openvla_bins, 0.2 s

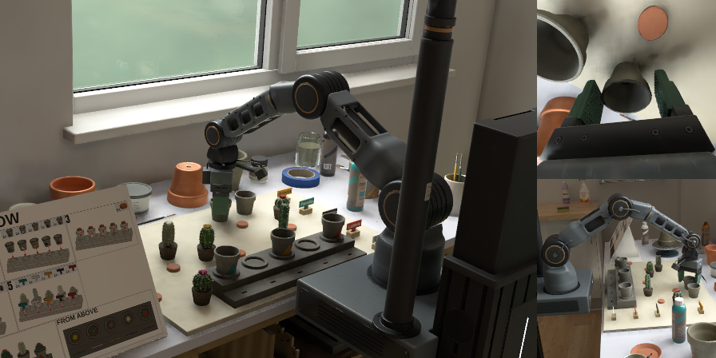R -121 63 2056, -6 93 35, 3 35 -94, 68. Base. Camera 846, 7 -93 -35

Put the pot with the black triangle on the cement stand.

128 129 128 128 128 128 184 128 128 128
